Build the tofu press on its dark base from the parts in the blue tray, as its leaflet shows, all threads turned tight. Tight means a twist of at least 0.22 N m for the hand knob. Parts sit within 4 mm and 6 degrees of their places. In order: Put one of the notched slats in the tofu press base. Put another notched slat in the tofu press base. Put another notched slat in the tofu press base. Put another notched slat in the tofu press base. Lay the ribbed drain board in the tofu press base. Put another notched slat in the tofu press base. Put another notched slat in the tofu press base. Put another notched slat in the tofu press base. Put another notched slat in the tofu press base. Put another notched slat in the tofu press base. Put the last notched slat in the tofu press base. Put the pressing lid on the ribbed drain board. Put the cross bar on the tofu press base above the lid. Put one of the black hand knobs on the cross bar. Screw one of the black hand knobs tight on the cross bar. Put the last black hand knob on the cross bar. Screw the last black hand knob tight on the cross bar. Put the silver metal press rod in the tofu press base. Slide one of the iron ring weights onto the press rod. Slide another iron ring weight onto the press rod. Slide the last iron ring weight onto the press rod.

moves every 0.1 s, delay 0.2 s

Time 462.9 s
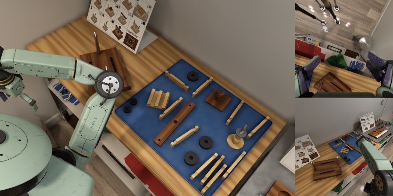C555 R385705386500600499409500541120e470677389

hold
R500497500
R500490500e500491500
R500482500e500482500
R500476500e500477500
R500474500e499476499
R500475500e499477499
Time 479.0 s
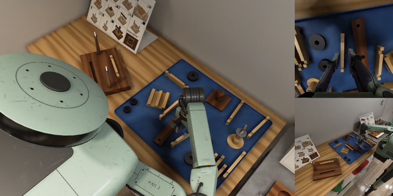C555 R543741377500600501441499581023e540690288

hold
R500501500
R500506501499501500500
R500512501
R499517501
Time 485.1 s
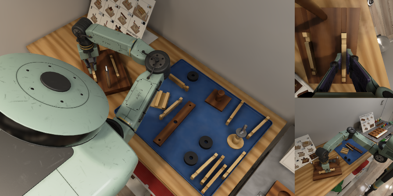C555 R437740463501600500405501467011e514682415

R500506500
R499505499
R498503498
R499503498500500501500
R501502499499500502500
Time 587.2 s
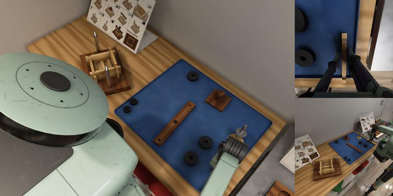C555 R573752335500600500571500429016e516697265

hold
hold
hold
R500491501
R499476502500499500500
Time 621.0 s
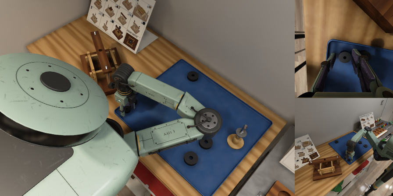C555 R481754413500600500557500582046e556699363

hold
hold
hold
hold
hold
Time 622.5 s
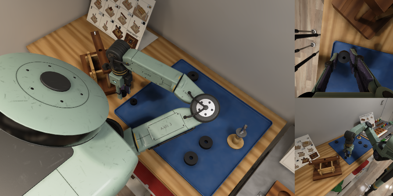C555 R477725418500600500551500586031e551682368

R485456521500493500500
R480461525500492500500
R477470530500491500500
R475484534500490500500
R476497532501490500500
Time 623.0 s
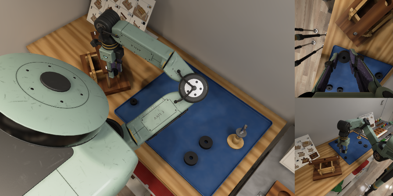C555 R468703430500600499540501592031e541669380

R482510524501493500500
R490517514501496500500
R496514506
R499506502
hold
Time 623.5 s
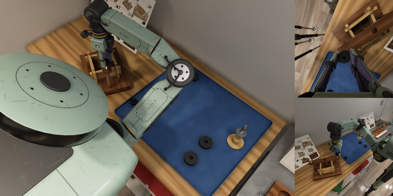C555 R459704441500600499529501596031e531668393

hold
R500502500
R500504500
R500505500
R500505500
R500506500
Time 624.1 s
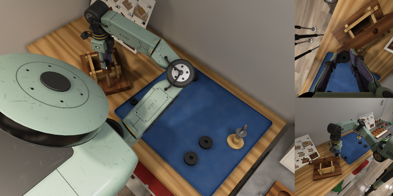C555 R459706442500600500528500596031e531669394

R500506500
R500505500
R500505500
hold
hold
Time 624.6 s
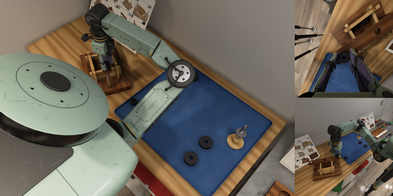C555 R459709442500600500528500596031e532670394

R500500499
hold
hold
R500502500
R500503500500503500500
R500503499500521500500
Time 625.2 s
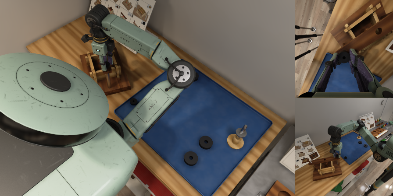C555 R459710442500600500528500596031e532670394

R500502499500541500500e500493495
R500502499500551500500e500495496
R500502499500554501500e501502500
R500502499500555501500e500497497
R500502499500555500500e500499499
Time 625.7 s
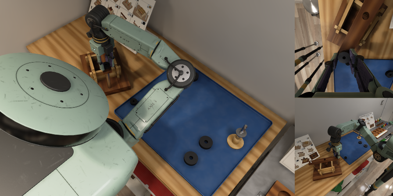C555 R459710442500600500575500566031e532668392

R500502500500554500500e500498498
R500502500500554501500e501501500
R500502500500554501500e501502501
R500502500500554500500e501501500
R501502500500554500500e502503500
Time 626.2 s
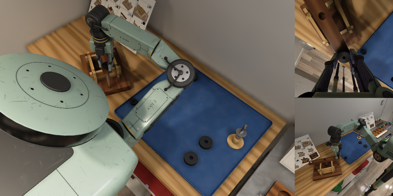C555 R458710442500600500599500485031e531667392

R501502500501555501500e502501498
R501502500501555500500e502502499
R501502500501554500500e501498497
R501502500501554501500e501499497
R501502499501551501500
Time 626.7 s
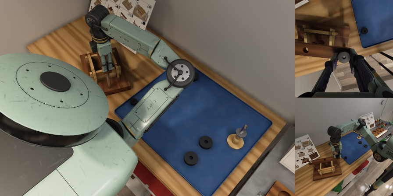C555 R458710442500600500543500410031e531667392

R501502499501533500500e500493494
R501502499501514500500
hold
hold
R501502499500500499510
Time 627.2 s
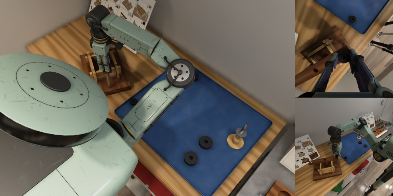C555 R458710443500600500478500402031e531665390

hold
hold
hold
R500499501500496500500
R500499501500478500500
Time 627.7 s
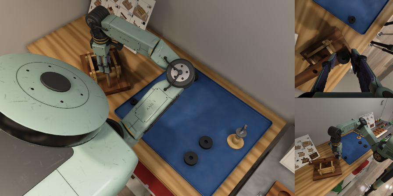C555 R459711442500600500477500403042e531665390

R499499500500457500500
R499499500500446500500e504526515
R500500500500444500500
R500500500500443500500
R500500499500444500500e500509505
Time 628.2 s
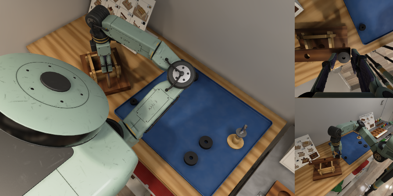C555 R459710442500600500537500407042e532671394

R499500499500444499500e499498500
R500500500500444499500e499498500
R500500500500443500500e500498499
R500501500500444500500e501500499
R500500499500443500500e500498499
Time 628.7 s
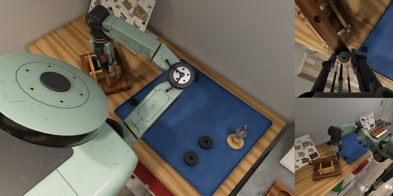C555 R459710442500600500598500482042e532676397

R500500500500444500500e500498499
R500500500500444500500e500501500
R500500500500443499500e500502501
R501500500500444499500e500503502
R501500500500443499500e500498499
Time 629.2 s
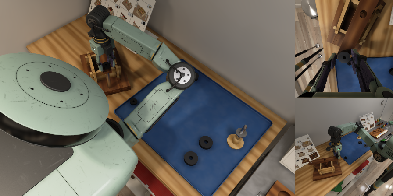C555 R459710442500600500574500567042e533676397

R500500500500444500500e500499499
R500500500500444500500e500499499
R500500500499444500500e500498499
R501500500500445499500e500500500
R501500500500444499500e500498499
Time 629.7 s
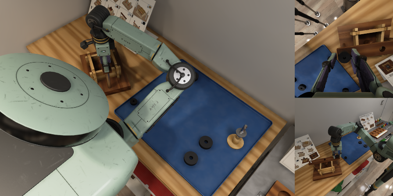C555 R459710442500600500472500596042e533676397

R500500500500444500500e500503502
R500500501500444500500e500500500
R500500501500445500500e499501501
R500500500500444499500e499499500
R499500500500444499500e499498500
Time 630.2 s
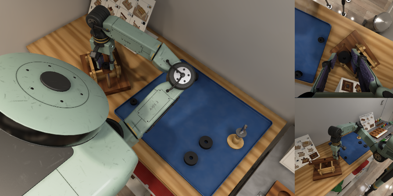C555 R459710442500600500404500527042e533677397

R500500500500443499500e500501501
R500500500500447500500
R500500501500466500500
R500501501500487500500
R500500500
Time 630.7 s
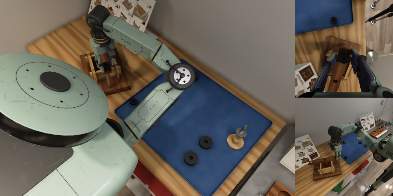C555 R459710442500600500423500437042e533678398

hold
R500500500500501500485
R500500500
hold
hold
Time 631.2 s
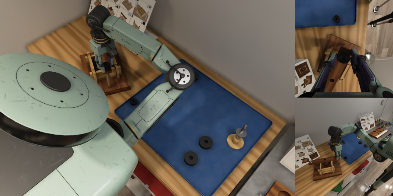C555 R459710442500600501426500433037e532680399

hold
hold
R500500500500503500500
R500500500500522500500e500487493
R500500500500543500500
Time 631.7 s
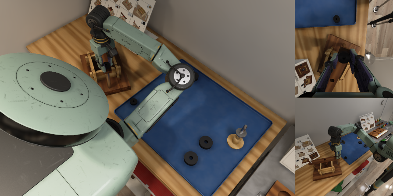C555 R459710442500600501425500433032e532680399

R500500500500555500500
R501500500500557500500
R501500499500556500500e499483489
R501500499500557501500e499489493
R501500499500557501500e500498498
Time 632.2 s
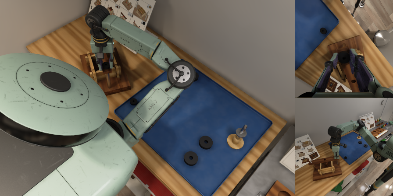C555 R459710442500600500400500509032e532670394

R501500499500558500500e500498499
R501500499500556500500e500500500
R501500499500556500500e501504502
R501500499500557500500e501503501
R501500499500558500500e501500499
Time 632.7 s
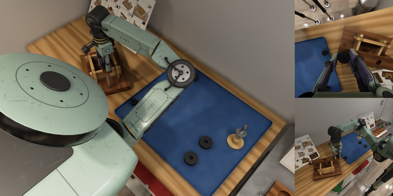C555 R459711442500600500455500589032e532668392

R501500499500556500500e501500499
R501500499500557500500e500498498
R501500499500556500500e501501499
R501500499500557500500e501499498
R501500499500557500500e501500499
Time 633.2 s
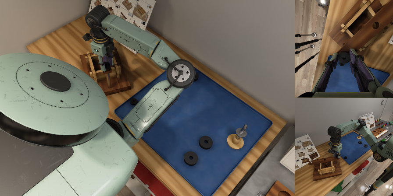C555 R458711442500600500544500590032e532668392

R500500499500558500500e501503502
R500500499500557500500e501502501
R500500499500557500500e501500500
R500500499500557500500e501501500
R500500499500556500500e501499498
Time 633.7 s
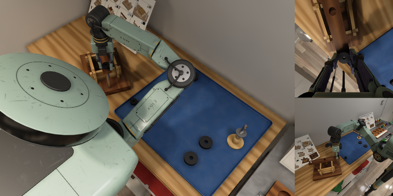C555 R458711442500600500600500499032e532668392

R500500499500556501500e501501499
R500500499500557501500e501499498
R500500499500557501500e501500499
R500500499500556500500e501501500
R500500499500557500500e500498498
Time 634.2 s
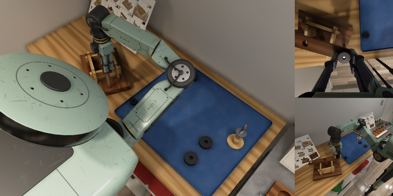C555 R459711443500600500552500414032e532667392

R500500499501553500500
R500500499501534500500
R500500499500513500500
hold
hold
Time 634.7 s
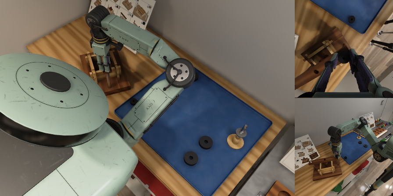C555 R459711442500600500473500404032e531664390

R500500500500500500510
R500500500500499500509
hold
hold
R500500500500496500500e502505502
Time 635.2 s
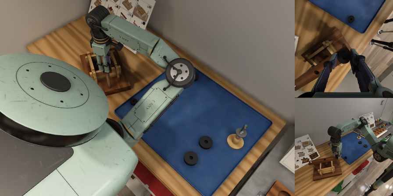C555 R459711442500600500473500404040e531663389

R500500500500478500500e504514508
R499500500500457500500
R499500500500446500500
R500500500500444500500e502526515
R500500499500443499500
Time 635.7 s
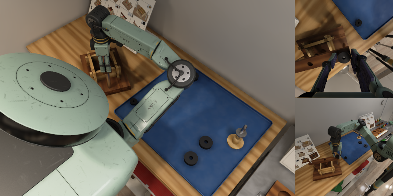C555 R459711442500600500513500401041e532668392

R500500500500443499500e500511507
R500500500500443499500e499504503
R500500500500444500500e500501500
R500501499500443500500e500499499
R500500499500442500500e500500500
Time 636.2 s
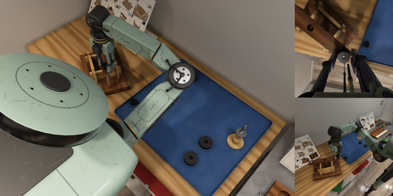C555 R459711442500600500591500459041e532677397

R500500499500444499500e500498499
R500500500500444500500e500500500
R500500500500444500500e500498499
R500500500500443500500e499497499
R501500500500444499500e500500500
